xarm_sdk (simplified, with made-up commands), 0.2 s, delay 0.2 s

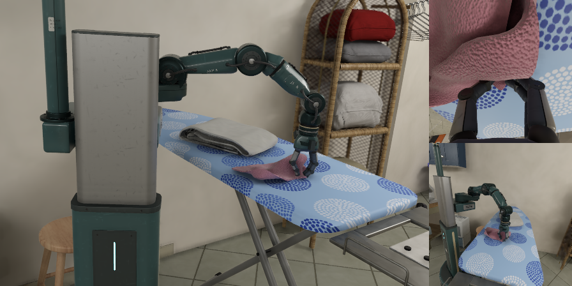R 103 -546 917, 0 3 -100, 20 -98 -3, 14, tips 0 -14 123, 10 15 124, -10 14 123. Camera -1167 -163 1385, 95 -8 -29, -6 -100 6
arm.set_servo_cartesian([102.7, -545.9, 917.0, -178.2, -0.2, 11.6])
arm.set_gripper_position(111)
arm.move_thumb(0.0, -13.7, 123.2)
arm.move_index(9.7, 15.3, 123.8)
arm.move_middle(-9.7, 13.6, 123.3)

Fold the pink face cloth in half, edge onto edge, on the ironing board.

arm.set_servo_cartesian([100.7, -547.5, 926.8, -177.9, 0.0, 9.5])
arm.set_gripper_position(34)
arm.move_thumb(0.0, -12.2, 122.1)
arm.move_index(9.7, 7.4, 123.0)
arm.move_middle(-9.7, 5.6, 123.4)
